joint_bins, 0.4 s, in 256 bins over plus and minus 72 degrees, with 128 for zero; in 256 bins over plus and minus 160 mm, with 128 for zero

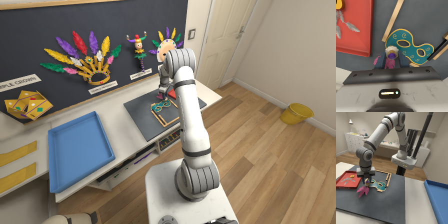R joints 1 46 85 0 49 -54, 679 -9 69, 0 0 -100, -81 59 0, 34. Torso joints 481. Camera -2 132 708, 62 -15 -77, -24 -97 0

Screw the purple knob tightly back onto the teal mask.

128 128 128 128 128 114 79 128
